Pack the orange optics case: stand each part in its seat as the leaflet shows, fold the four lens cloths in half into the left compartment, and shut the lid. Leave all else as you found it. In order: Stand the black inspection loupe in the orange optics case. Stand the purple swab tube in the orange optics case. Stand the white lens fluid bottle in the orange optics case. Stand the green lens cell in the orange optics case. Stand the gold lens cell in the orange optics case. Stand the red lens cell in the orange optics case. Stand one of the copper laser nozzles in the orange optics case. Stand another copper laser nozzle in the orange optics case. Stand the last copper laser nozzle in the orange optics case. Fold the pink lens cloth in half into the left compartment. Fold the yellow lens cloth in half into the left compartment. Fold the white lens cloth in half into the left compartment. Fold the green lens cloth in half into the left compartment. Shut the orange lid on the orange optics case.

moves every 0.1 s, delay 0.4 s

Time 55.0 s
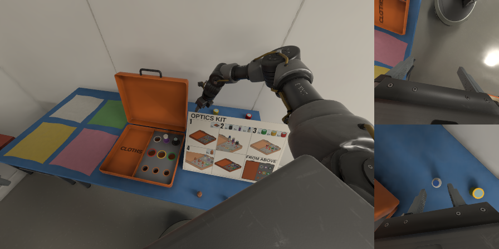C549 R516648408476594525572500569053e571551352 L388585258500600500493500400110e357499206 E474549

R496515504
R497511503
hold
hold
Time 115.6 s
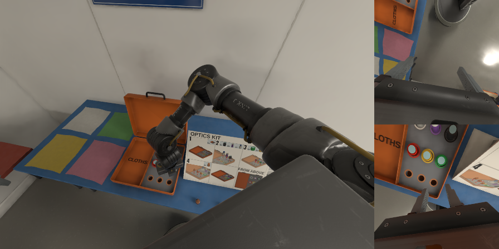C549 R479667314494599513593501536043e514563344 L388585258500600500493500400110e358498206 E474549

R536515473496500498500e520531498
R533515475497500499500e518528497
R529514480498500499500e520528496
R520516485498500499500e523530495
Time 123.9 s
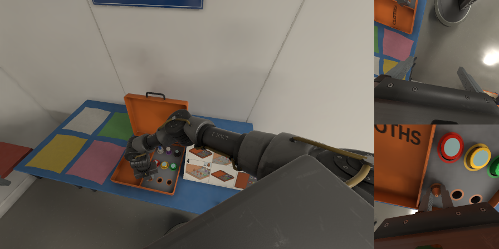C549 R446695318500600500595500532021e495589321 L388585258500600500493500400110e358498206 E474549

hold
R500493500
R501485500
R502476500
R506472499e506478517
R519476493
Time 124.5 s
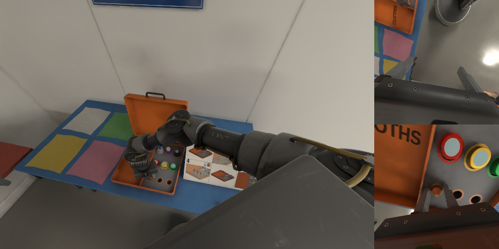C549 R446695318500600500595500532034e495589321 L388585258500600500493500400110e358499206 E474549

R533484488
R542492485
R545498485499500500503
R545500484
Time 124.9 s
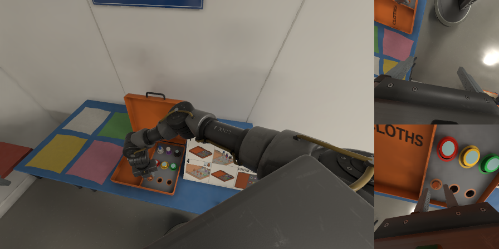C549 R447686317500600500595500532034e497583326 L388585258500600500493500400110e358499206 E474549

R544500483
R545500483500500499503
R545501483500500499505
R545501483
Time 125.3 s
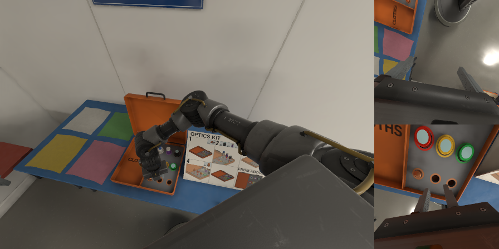C549 R463682312500600500595500532037e509581336 L388585258500600500493500400110e358498206 E474549

R545500484e525505507
R545500484e525504507
R545500483e525506505
R545500483e525508503
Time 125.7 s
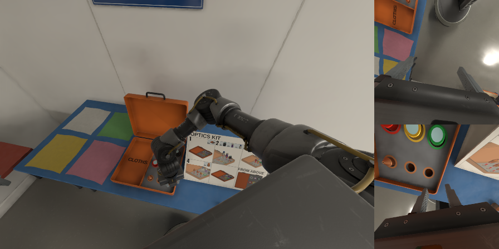C549 R482682305500600500595500532042e521583341 L388585258500600500493500400110e358499206 E474549

R545500484e527509502
R544500484500500500500e528510501
R545500484e531512499
R545500484e540518495
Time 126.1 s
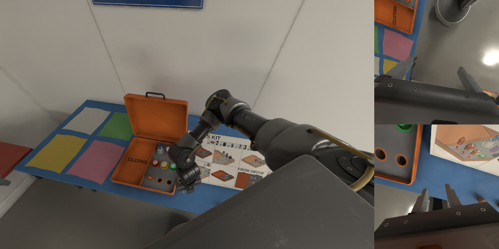C549 R501682298500600500595500532042e532585344 L388585258500600500493500400110e358498206 E474549

R544500484e543518493
R540500485e539514493
R536501487e537510493
R529505490e541512489
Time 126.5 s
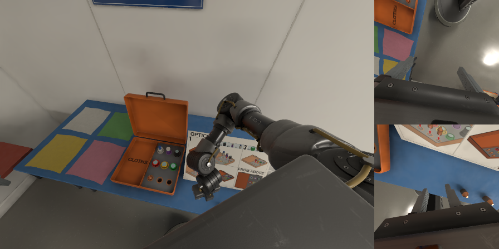C549 R520682291500600500595500532042e544590344 L388585258500600500493500400110e358498206 E474549

R521510492e544514485
R513511495e536511486
R508509497e524506490
R503505499e512502495
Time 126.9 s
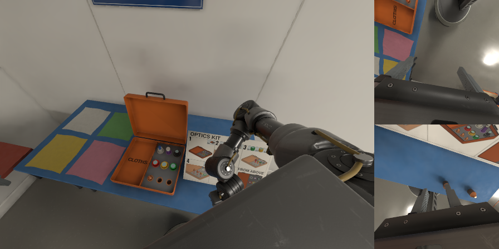C549 R537682285500600500595500532042e562596341 L388585258500600500493500400110e358499206 E474549

Re504501499
R499500500
hold
R500501500
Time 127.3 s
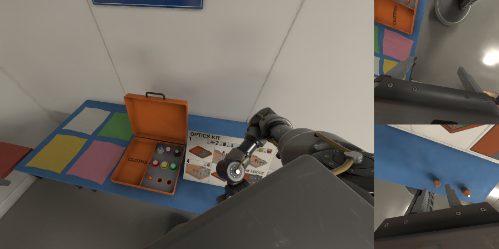C549 R544686283500600500595500532042e576601336 L387585258500600500493500400110e357498206 E474549

R500506500
R500513499
R500518499
R499520499
